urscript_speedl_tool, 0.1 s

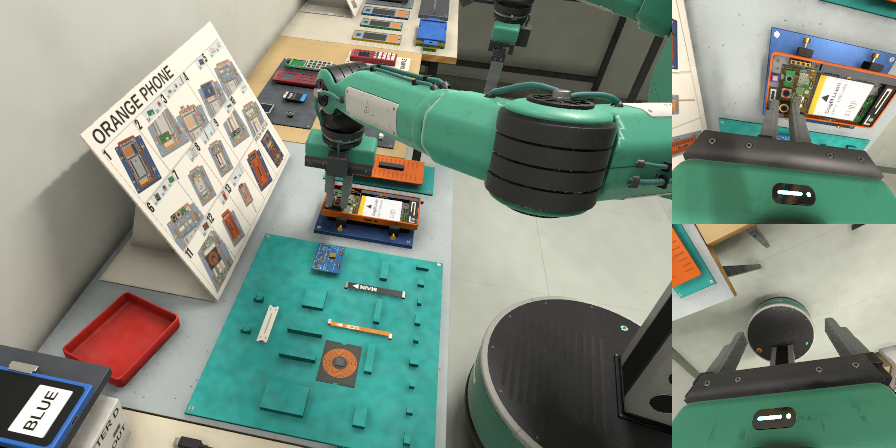R 353 447 1028, 0 100 0, 34 0 94, 110. L 33 553 729, 0 100 1, 98 1 -18, 15. Base. Camera 1406, 4 64 77, 100 -6 0

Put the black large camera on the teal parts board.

speedl(in_tool([0.000, 0.000, 0.000, 0.00, 0.00, 0.00]), a=5) # right
rq_move(0) # right
speedl(in_tool([0.002, -0.001, -0.030, 0.00, 0.00, 0.00]), a=5) # left
rq_move(255) # left
set_base([0.000, 0.000, 0.00])
